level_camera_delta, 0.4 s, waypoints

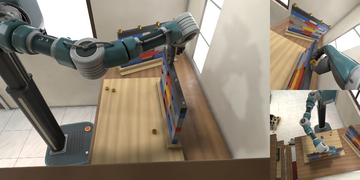R 153 445 650, -1 100 -1, 10 1 99, 20, tips 15 29 125, 24 63 125, 6 65 125, -10 40 65, -22 39 59. Base. Camera 743, -1 70 72, 100 2 0

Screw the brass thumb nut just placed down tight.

R499500499500521500480t501518495i499493498m500492498r500500497l501500496 B500500500
